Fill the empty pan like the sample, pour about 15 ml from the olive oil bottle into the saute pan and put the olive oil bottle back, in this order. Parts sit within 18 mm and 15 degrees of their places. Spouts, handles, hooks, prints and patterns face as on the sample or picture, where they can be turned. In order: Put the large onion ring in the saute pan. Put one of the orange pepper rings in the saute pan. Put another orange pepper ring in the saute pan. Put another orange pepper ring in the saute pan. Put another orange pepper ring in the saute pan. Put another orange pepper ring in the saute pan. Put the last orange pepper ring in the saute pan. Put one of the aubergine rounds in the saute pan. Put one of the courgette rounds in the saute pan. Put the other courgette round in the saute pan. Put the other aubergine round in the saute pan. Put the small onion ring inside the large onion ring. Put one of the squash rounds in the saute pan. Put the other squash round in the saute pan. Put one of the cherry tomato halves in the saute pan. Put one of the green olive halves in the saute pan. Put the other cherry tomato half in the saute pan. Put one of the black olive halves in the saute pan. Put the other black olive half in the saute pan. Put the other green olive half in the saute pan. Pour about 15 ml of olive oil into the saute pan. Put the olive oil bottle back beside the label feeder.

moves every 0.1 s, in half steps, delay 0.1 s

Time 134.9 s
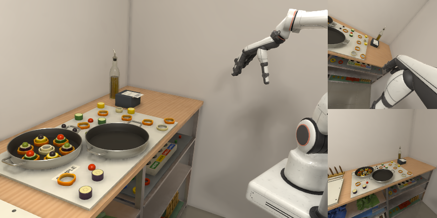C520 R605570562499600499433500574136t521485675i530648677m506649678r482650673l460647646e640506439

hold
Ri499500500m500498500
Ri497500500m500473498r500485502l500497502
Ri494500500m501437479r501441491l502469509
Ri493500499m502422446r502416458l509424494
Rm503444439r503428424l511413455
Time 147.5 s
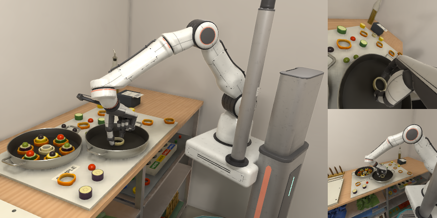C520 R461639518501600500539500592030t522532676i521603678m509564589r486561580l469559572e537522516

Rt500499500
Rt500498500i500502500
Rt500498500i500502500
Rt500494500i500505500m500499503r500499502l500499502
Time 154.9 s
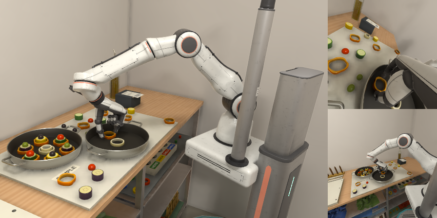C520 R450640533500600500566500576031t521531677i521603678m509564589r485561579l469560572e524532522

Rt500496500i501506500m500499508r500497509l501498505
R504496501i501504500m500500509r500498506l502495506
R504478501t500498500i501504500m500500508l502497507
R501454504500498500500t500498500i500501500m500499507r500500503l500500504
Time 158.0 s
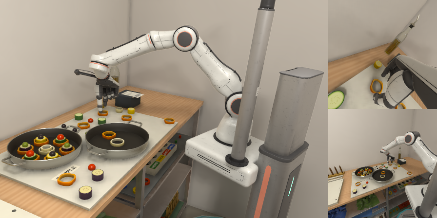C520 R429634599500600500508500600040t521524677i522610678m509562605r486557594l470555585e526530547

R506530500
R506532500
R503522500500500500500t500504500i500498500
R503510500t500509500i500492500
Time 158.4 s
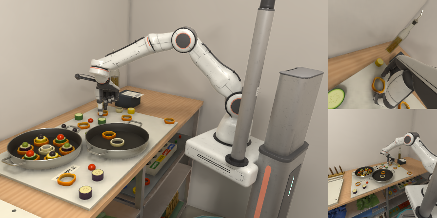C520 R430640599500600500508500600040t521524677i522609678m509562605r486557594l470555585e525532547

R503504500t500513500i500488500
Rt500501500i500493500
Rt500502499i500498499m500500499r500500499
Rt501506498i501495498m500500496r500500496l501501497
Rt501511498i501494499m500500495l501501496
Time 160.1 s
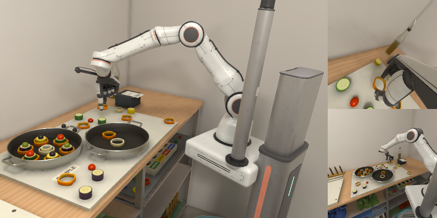C520 R431629590500600500502500600026t521534676i521601678m509562590r486559581l469559573e532524542

R517484404499488499500
R517492401499488499500
R517494401499488499500
R517496404499488499500
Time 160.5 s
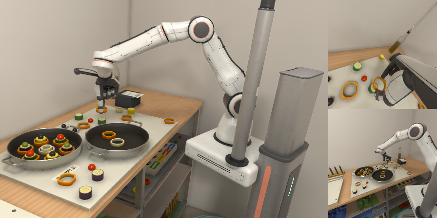C520 R435624566500600501491499600027t521534677i521601677m509564589r485560580l469559572e539519534

R517498404499486499500
R517498401497486500500
R517500401497488500500
R518506402499488499500
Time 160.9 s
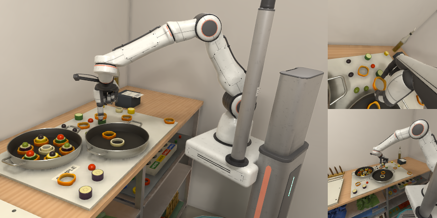C520 R438624547500600501482499598027t521534677i521601677m509564589r485560580l469559572e543516527

R515510402499488499500
R514520407497488500500
R514532415497488500500
R511536446497490500500
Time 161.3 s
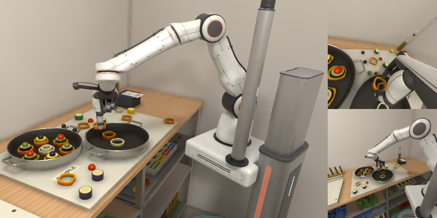C520 R441626523500600501472499596027t521534677i521601677m509564589r485560580l469559572e544516520

R507532473497492500500
R503518494
hold
R501498501500500500500
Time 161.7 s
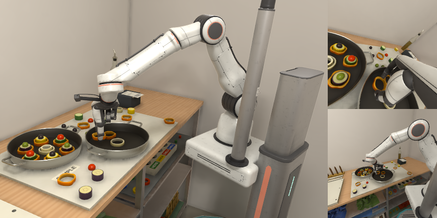C520 R443633515500600500467500594027t521534677i521601677m509564589r485560580l469559572e543518517

R501496501500500500500
R501500501
R501514501
R501530501
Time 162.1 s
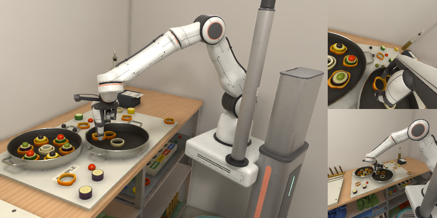C520 R443633515500600500467500594027t521534677i521601677m509564589r485560580l469559572e543518517

R501530501
R504520501t500507499i501493499
R503510500t500502500i500498500
R501504501t500499500i500501500
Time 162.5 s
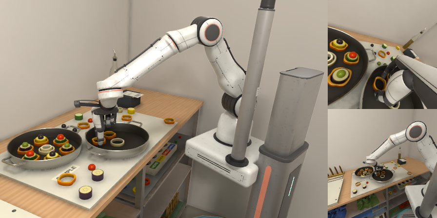C520 R443639515500600500467500594027t521534677i521601678m509564589r485560580l469559572e541519517

R501500501t500499500i500501500
Rt500498500i500502500
Rt500498500i500502500
Rt500494500i500505500m500499503r500499502l500499502
Ri500505500m500499508r501496504
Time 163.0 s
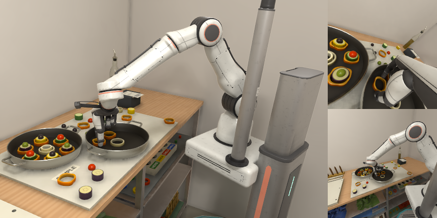C520 R443640515500600500467500594032t521531677i521604678m509564589r485560580l469559572e541520516

Ri500503500m500499508r500498508l501497507
R501494501m500500509l501499504
R501480501t500497500i500501500m500500508r500500505l502497505
R501460496500498500500m500499507r500500503l501498504
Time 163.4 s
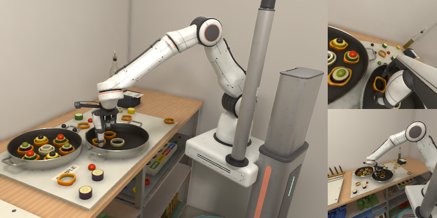C520 R443639516500600500467500594038t521526677i521608678m509563598r486557587l469557578e541520516

R497444475500486500500t500498500r500500503l501498504
R493440451500474500500m500499502r500500503
R488452429500468500500r500500503l500500502
R486470415500466500500r500500503l500501502
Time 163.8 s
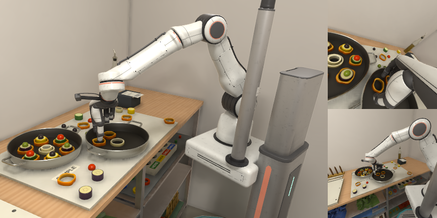C520 R442629510500600500458500591040t521524677i521609678m509562605r486557591l470554582e546516517

R484484411500466500500
R483488410500466500500
R483492407499466501500
R484496408499466501500
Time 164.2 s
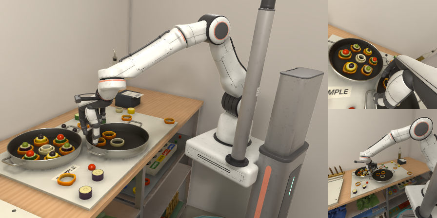C520 R438624491501600501436500577040t521523677i521609678m509561605r486557594l470555584e547517512

R484498408497466500500
R484502408497466500500
R484506408499466501500
R484512411497468503500
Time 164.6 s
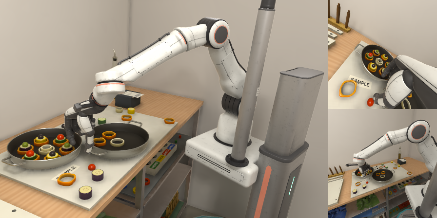C520 R434624470501600501418500558040t521523677i521609678m509561605r486557594l470555584e545520506

R484524417496468501500
R486534424497468500500
R491536452499476501500
R496532476497484503500
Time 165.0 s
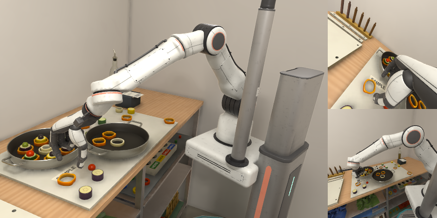C520 R431629452501600501407500537040t521523677i521609678m509561605r486557594l470555584e541526500

R499520496496492501500
hold
hold
hold
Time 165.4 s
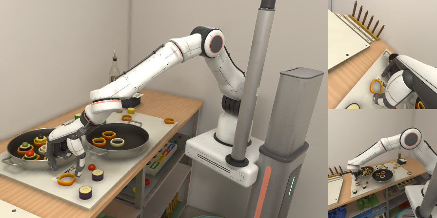C520 R430634448500600500404500529040t521523677i521609678m509561605r486557594l470555584e540527499

hold
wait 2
R501500504
hold
R500498503
